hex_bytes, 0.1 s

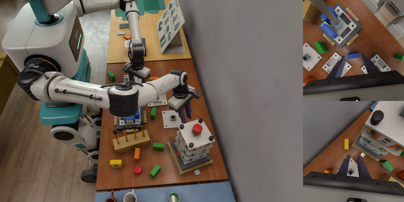R 162 824 523, 24 96 -15, -72 8 -69, 29. L -89 857 736, -7 99 -10, -85 0 53, 65. Base. Camera 931, -1 79 61, 100 1 0

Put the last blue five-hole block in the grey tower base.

89178A8627F486A786C5C8008008008008008007DE800800800
